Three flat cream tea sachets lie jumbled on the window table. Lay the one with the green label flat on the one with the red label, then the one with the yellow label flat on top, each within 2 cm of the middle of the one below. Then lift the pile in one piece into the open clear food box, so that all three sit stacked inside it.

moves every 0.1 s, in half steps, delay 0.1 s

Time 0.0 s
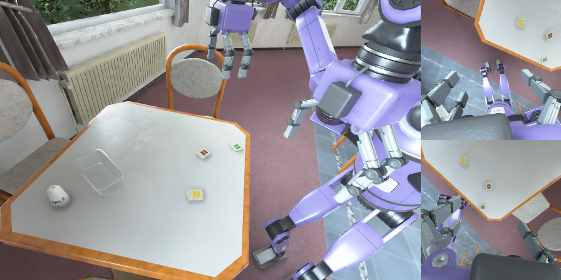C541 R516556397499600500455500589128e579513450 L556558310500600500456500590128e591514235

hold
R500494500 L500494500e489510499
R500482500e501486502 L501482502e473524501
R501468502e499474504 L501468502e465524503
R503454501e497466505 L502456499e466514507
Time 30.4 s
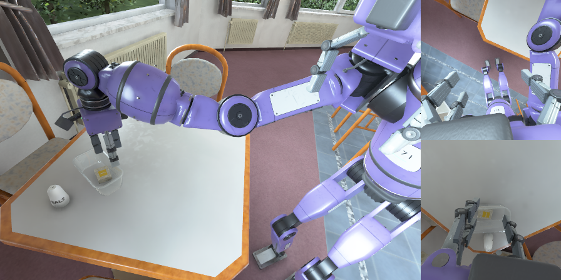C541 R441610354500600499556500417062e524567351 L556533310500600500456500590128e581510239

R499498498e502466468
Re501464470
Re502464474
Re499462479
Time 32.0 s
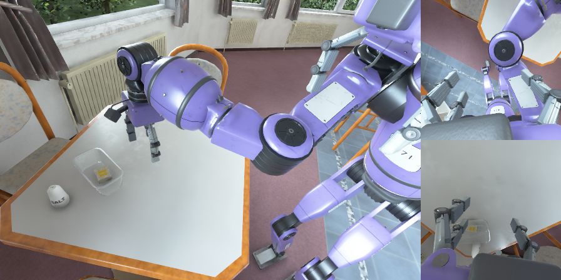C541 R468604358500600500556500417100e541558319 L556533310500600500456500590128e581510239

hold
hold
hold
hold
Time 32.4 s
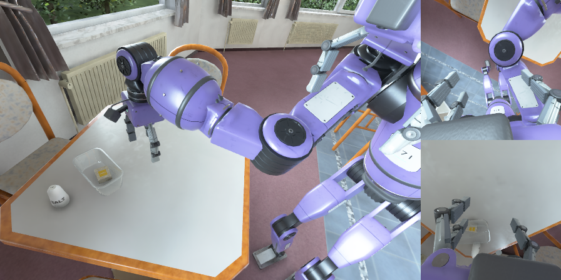C541 R468604358500600500556500417100e541558319 L556533310500600500456500590128e581510239

hold
hold
hold
hold
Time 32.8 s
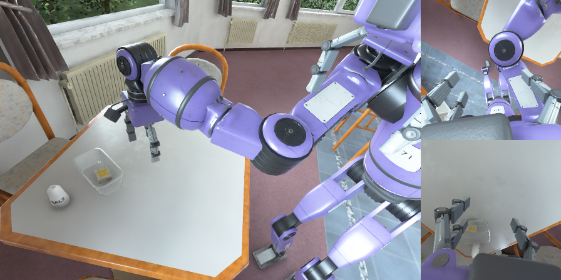C541 R468604358500600500556500417100e541558319 L556533310500600500456500590128e581510239

done
